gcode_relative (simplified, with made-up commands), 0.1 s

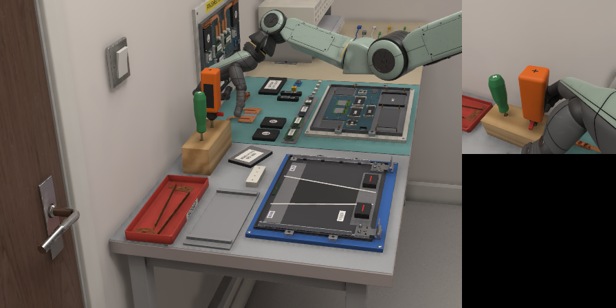R 708 -450 103, 22 49 -85, 91 -41 0, 77, tips 20 8 149, 31 103 150, 8 105 150, -13 48 80. Base. Camera 883 1237 753, -11 -90 -42, -99 14 -5

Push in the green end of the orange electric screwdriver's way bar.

G91 G1 X3.8 Y-1.6 Z9.8 A-0.9 B0.3 C0.0 S75.3
M100 (thumb) 0.0 1.1 0.0
M100 (index) 0.0 -2.2 0.0
M100 (middle) 0.0 -2.2 0.0
